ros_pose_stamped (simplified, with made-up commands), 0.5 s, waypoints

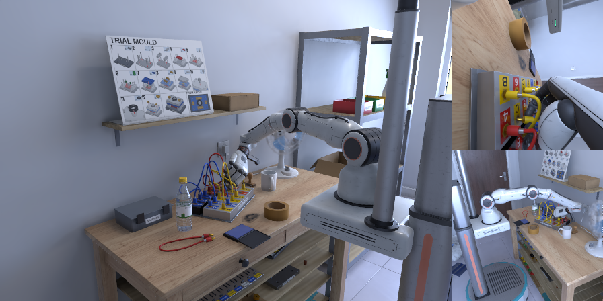R 716 -37 58, 34 59 -73, -83 56 7, 0, tips 14 50 156, 26 77 158, 9 64 89, -15 61 79, -31 59 72. Base. Camera -319 1084 641, 66 -71 -25, -74 -68 0
pose: {position: {x: 0.7159, y: -0.0367, z: 0.0585}, orientation: {x: -0.425, y: 0.828, z: 0.200, w: 0.305}}
gripper: {position: 0.0000}
thumb: {thumb_x: 0.0137, thumb_y: 0.0499, thumb_z: 0.1556}
index: {index_x: 0.0263, index_y: 0.0766, index_z: 0.1577}
middle: {middle_x: 0.0090, middle_y: 0.0644, middle_z: 0.0889}
ring: {ring_x: -0.0146, ring_y: 0.0612, ring_z: 0.0791}
little: {little_x: -0.0313, little_y: 0.0592, little_z: 0.0718}
base: {forward: 0.0000, left: 0.0000, turn_left: 0.000}

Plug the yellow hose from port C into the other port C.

pose: {position: {x: 0.7162, y: -0.0339, z: 0.0601}, orientation: {x: -0.423, y: 0.829, z: 0.202, w: 0.307}}
thumb: {thumb_x: 0.0256, thumb_y: 0.0658, thumb_z: 0.1490}
index: {index_x: 0.0288, index_y: 0.0630, index_z: 0.1500}
middle: {middle_x: 0.0090, middle_y: 0.0643, middle_z: 0.0890}
ring: {ring_x: -0.0150, ring_y: 0.0617, ring_z: 0.0791}
little: {little_x: -0.0306, little_y: 0.0592, little_z: 0.0720}
